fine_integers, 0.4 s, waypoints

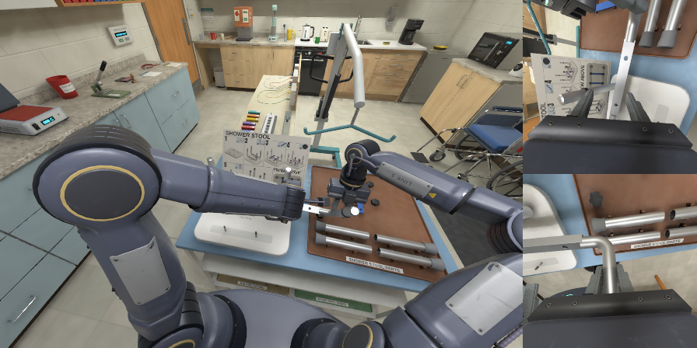R 425 -186 203, -23 1 -97, -10 -100 1, 24. L 440 -27 227, 64 -10 -76, -77 -1 -64, 60. Base. Camera 52 13 728, 69 12 -71, 18 -98 0
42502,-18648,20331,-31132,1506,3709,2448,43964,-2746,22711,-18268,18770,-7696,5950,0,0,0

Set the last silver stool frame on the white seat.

42546,-18637,20381,-31016,1471,3682,0,44287,-3264,18995,-18239,20180,-5694,5863,7,1,0
